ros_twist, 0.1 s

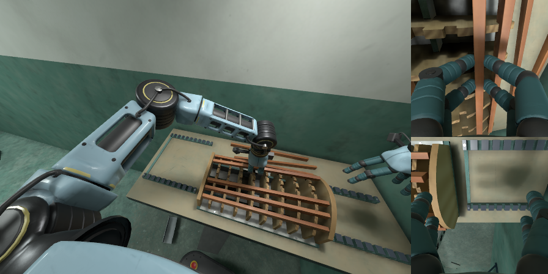R 532 -361 227, 0 0 -100, 14 -99 0, 112, tips 19 -66 131, 19 66 131, -19 66 131, -19 -66 131. L 508 -25 124, 20 -9 -98, 97 14 18, 5, tips 18 10 130, 19 -11 131, -19 -11 130, -19 11 131. Base. Camera 129 31 620, 65 29 -70, 41 -91 0

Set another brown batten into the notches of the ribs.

right_twist: {linear: {x: 0.000, y: 0.000, z: 0.000}, angular: {x: 0.00, y: 0.00, z: 0.00}}
right_gripper: {position: 0.112}
right_thumb: {thumb_x: 0.000, thumb_y: 0.000, thumb_z: 0.000}
right_index: {index_x: 0.000, index_y: 0.000, index_z: 0.000}
right_middle: {middle_x: 0.000, middle_y: 0.000, middle_z: 0.000}
right_ring: {ring_x: 0.000, ring_y: 0.000, ring_z: 0.000}
left_twist: {linear: {x: 0.022, y: -0.001, z: -0.024}, angular: {x: -0.08, y: 0.51, z: -0.06}}
left_gripper: {position: 0.000}
left_thumb: {thumb_x: 0.000, thumb_y: 0.000, thumb_z: 0.000}
left_index: {index_x: 0.000, index_y: 0.000, index_z: 0.000}
left_middle: {middle_x: 0.000, middle_y: 0.000, middle_z: 0.000}
left_ring: {ring_x: 0.000, ring_y: 0.000, ring_z: 0.000}
cmd_vel: {linear: {x: 0.000, y: 0.000}, angular: {z: 0.00}}
